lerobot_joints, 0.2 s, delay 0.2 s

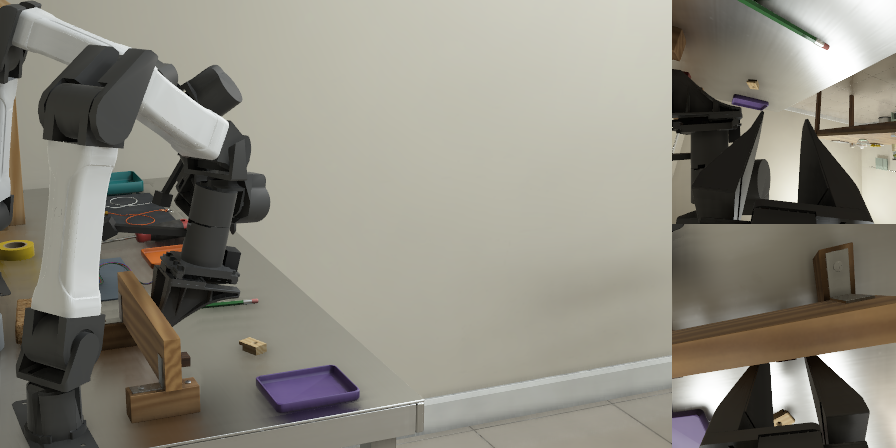R joints 33 13 110 68 82 35, 233 -131 50, -24 2 -97, 5 100 0, 34. L joints 33 8 103 32 61 -36, 376 20 121, 16 -69 -71, 98 20 3, 40. Camera -150 -1511 593, 41 87 -28, 91 -42 0
{"right_j1.pos": 32.6, "right_j2.pos": 13.2, "right_j3.pos": 110.2, "right_j4.pos": 67.8, "right_j5.pos": 81.9, "right_j6.pos": 34.9, "right_grip.pos": 45, "left_j1.pos": 33.4, "left_j2.pos": 8.4, "left_j3.pos": 103.1, "left_j4.pos": 32.5, "left_j5.pos": 60.9, "left_j6.pos": -36.0, "left_grip.pos": 54}

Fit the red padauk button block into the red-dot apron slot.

{"right_j1.pos": 32.7, "right_j2.pos": 13.2, "right_j3.pos": 110.2, "right_j4.pos": 68.4, "right_j5.pos": 81.9, "right_j6.pos": 34.9, "right_grip.pos": 47, "left_j1.pos": 33.4, "left_j2.pos": 8.4, "left_j3.pos": 103.1, "left_j4.pos": 32.5, "left_j5.pos": 60.9, "left_j6.pos": -36.0, "left_grip.pos": 54}
